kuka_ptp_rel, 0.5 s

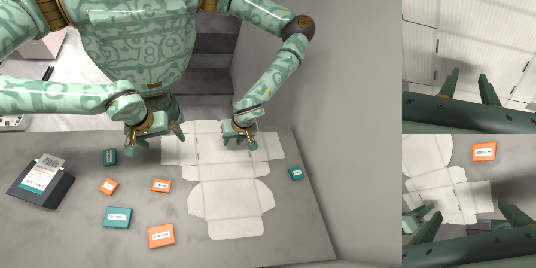R joints 109 31 -108 114 109 -65 116, 440 -40 153, 9 33 -94, -27 -90 -34, 110. L joints 94 43 -107 103 107 -84 70, 472 208 49, 0 -1 -100, -28 -96 1, 40. Torso joints 318. Base. Camera 717 -69 685, -43 24 -87, 36 93 8

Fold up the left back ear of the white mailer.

R: PTP_REL {A1 -0.14, A2 -0.23, A3 0.05, A4 -0.56, A5 0.31, A6 -0.06, A7 -0.38}
L: PTP_REL {A1 -4.89, A2 -1.71, A3 -0.19, A4 -4.28, A5 -4.43, A6 3.84, A7 -2.60}
